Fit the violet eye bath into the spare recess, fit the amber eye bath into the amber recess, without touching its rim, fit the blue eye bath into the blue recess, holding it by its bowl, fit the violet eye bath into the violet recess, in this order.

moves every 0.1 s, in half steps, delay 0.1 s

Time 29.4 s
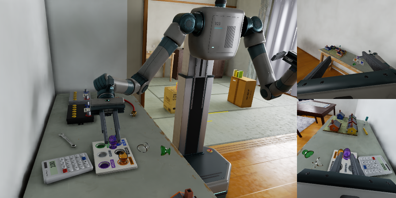C519 R474588402526557422405500468031e491568534 L646524455424507435439457567128e702578560

R475522456
R488512481
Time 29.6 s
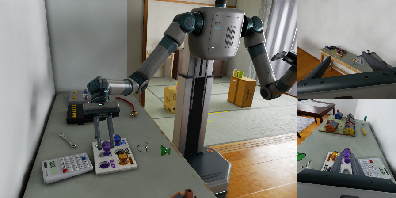C519 R470590396526557422405500468031e490564526 L646524454424507435439457567128e702578560

hold
hold
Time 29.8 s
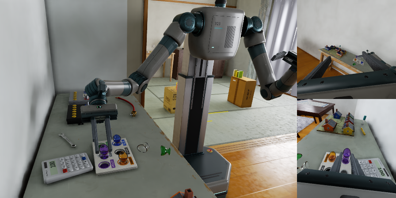C519 R469591394526557422405500468031e490563523 L646524454424507435439457567128e702578560

R501498502
hold
R501506502
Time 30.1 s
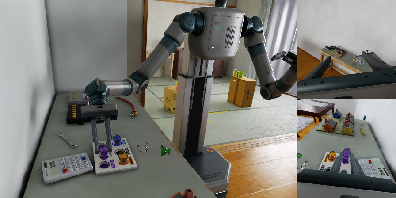C519 R469591394526557422405500469031e490563523 L646524455424507435439457567128e702578560

R501522502
R501534502
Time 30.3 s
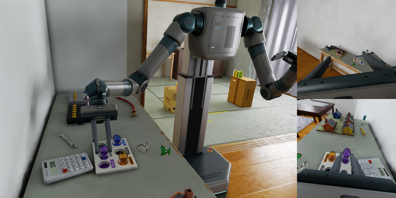C519 R469592394526557422405500469031e490563523 L646524454424507435439457567128e702578560

R501538502
R501534502
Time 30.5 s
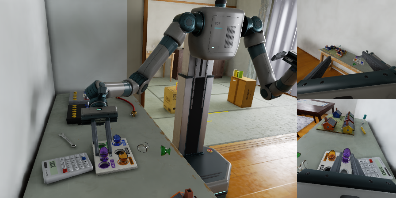C519 R469594394526557422405500469031e491564522 L646524455424507435439457567128e702578560

R501524502
R501516502
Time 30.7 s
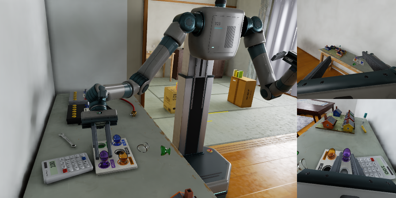C519 R469598394526557422405500468031e492565522 L646524454424507435439457567128e702578560

R501508502
hold
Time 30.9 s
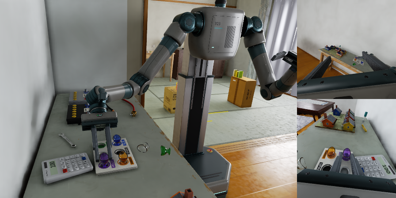C519 R469600394526557422405500469031e492565522 L646524454424507435439457567128e702578560

hold
R501498502
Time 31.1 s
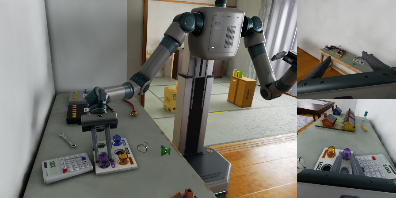C519 R469600394526557422405500469031e492565522 L646524454424507435439457567128e702578560

hold
hold
R501498502500500500511
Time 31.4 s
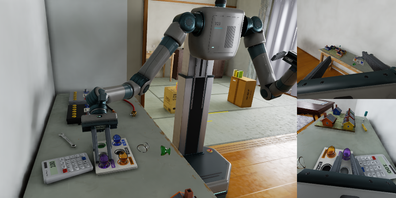C519 R469600394526557422405500469031e492565522 L646524454424507435439457567128e702578560

hold
hold
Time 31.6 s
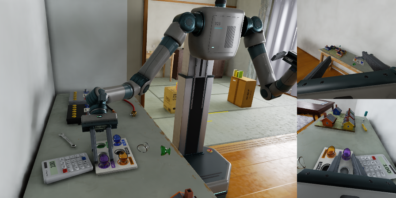C519 R469601394526557422405500469042e492565522 L646524454424507435439457567128e702578560

hold
R502482504
R500460506
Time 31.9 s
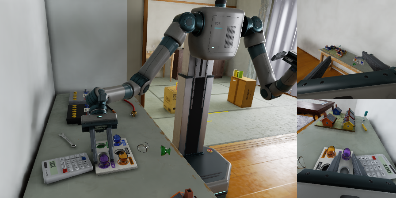C519 R469601394526557422405500469042e492565522 L646524454424507435439457567128e702578560

R499428513
R494402522
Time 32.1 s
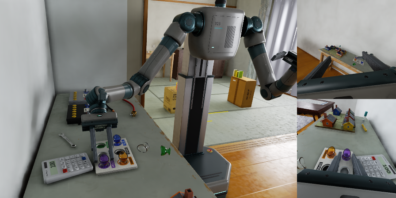C519 R469598394526557422405500469042e491565523 L646524454424507435439457567128e702578560

R491386534
R486382549
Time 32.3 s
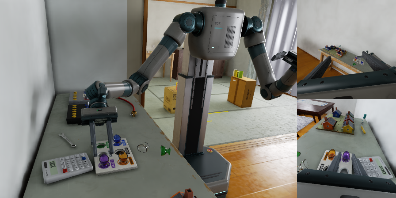C519 R469590396525557422405500469042e488563525 L646524454424507435439457567128e702578560

R485392556e456478540
R486410554
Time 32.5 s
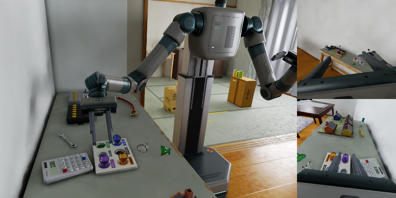C519 R467581400525557422405500469042e485562528 L646524454424507435439457567128e702578560

R489436541
R494462526
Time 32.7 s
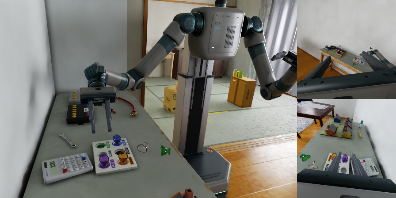C519 R466573404525557422405500469042e482560531 L646524455424507435439457567128e702578560

R498482512
hold
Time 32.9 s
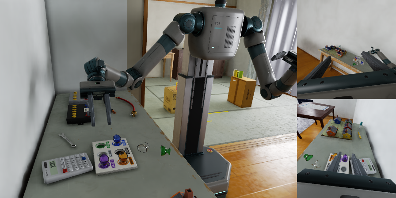C519 R465571406525557422405500469042e482560532 L646524455424507435439457567128e702578560

hold
hold
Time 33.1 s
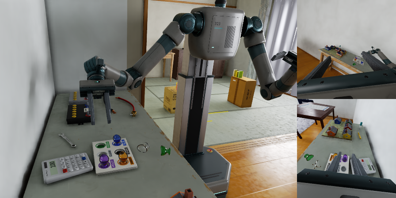C519 R465571406526557422405500469042e482560532 L646524454424507435439457567128e702578560

hold
hold
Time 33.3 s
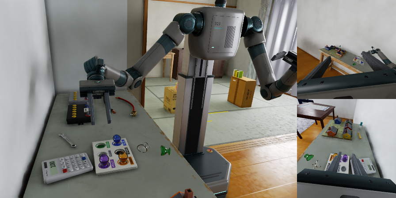C519 R465571406526557422405500469042e482560532 L646524454424507435439457567128e702578560

hold
hold
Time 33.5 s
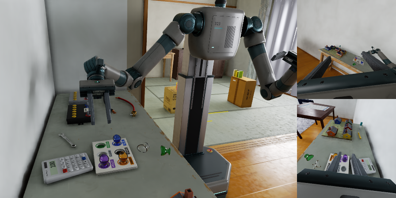C519 R465571406526557422405500469042e482560532 L646524454424507435439457567128e702578560

hold
hold
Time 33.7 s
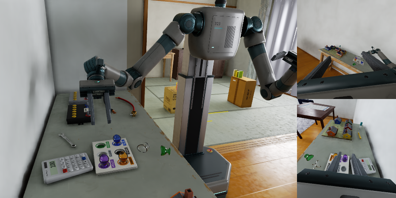C519 R465571406526557422405500469042e482560532 L646524454424507435439457567128e702578560

done
